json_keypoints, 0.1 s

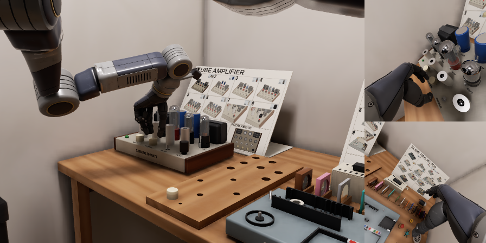R 482 -313 332, 0 0 -100, 100 0 0, 96, tips 15 -12 123, 21 106 124, 4 106 125, -13 107 122, -28 104 102. L 498 371 98, 0 0 -100, -6 -100 0, 35, tips 15 -22 124, 24 -71 125, 6 -72 125, -10 -41 65, -22 -40 59. Base. Camera -147 -355 342, 71 67 -22, 69 -73 0
{"right": {"points": [481.8, -312.9, 451.9, 423.5, -312.7, 332.1, 539.5, -312.7, 331.8], "thumb": [15.0, -12.0, 123.1], "index": [21.1, 105.6, 124.2], "middle": [4.0, 106.3, 125.3], "ring": [-12.5, 106.7, 121.6], "little": [-28.1, 104.4, 102.2]}, "left": {"points": [498.1, 370.4, 218.4, 496.5, 343.2, 98.3, 499.7, 398.3, 98.5], "thumb": [14.8, -21.6, 124.0], "index": [24.1, -71.5, 125.5], "middle": [6.1, -72.1, 125.3], "ring": [-9.6, -40.6, 65.2], "little": [-21.7, -39.8, 58.6]}, "base": [0.0, 0.0, 0.000]}

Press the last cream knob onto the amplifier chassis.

{"right": {"points": [481.5, -313.1, 451.9, 423.2, -312.8, 332.0, 539.2, -312.8, 331.7]}, "left": {"points": [474.9, 336.1, 220.0, 469.6, 309.2, 99.9, 480.0, 363.7, 100.0], "thumb": [14.9, -21.3, 124.0], "index": [24.0, -71.5, 125.4], "middle": [6.1, -72.2, 125.3], "ring": [-9.6, -40.1, 66.0], "little": [-20.7, -38.8, 59.6]}, "base": [-0.1, 0.0, 0.000]}
